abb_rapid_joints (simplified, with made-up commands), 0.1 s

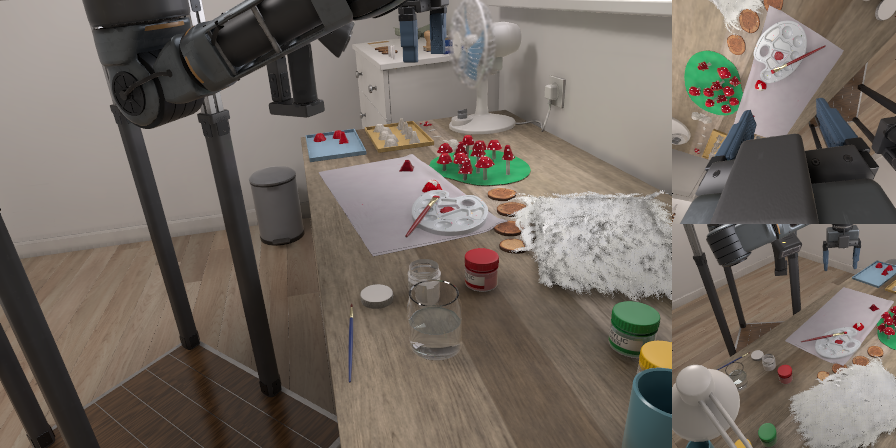R joints -10 107 -75 103 111 -100 119, 545 434 339, -1 0 -100, -2 -100 0, 88. Torso joints 228. Camera 1074 -456 469, -61 67 -42, 77 63 -11
MoveAbsJ [-10.3,107.5,-75.0,103.1,110.9,-99.5,118.7], v10, fine, tool0;
g_MoveTo 88.0;
Set_torso [228.2];

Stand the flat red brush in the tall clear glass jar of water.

MoveAbsJ [-7.7,105.3,-75.1,106.0,110.3,-96.5,123.7], v150, fine, tool0;
g_MoveTo 48.0;
